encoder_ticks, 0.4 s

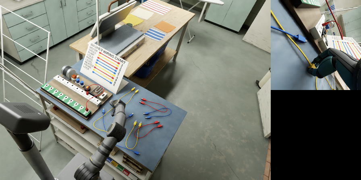R joints 9 55 37 76 2 23 -78, 614 226 921, 34 -4 -94, 25 97 5, 12, tips 13 24 104, 17 48 106, 4 49 105. Torso joints 574. Base. Camera -171 -292 2156, 62 28 -73, 53 -84 12
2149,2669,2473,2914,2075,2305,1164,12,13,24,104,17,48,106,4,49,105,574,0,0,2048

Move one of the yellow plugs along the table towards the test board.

2151,2678,2474,2912,2075,2301,1159,0,15,37,100,17,38,102,4,45,104,574,0,0,2048
